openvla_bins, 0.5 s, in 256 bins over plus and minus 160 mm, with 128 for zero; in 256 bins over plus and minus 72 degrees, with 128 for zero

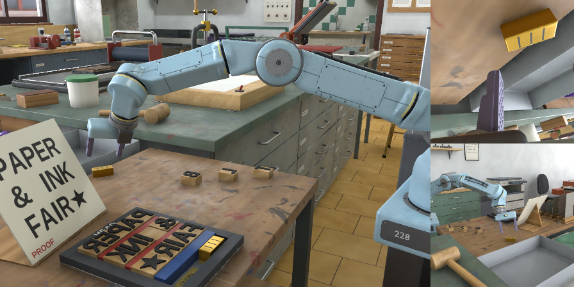R -245 20 1035, -30 77 56, -90 -2 -45, 61. Base. Camera 388, 0 -95 -30

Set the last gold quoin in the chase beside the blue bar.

123 140 129 128 127 128 216 128 128 128
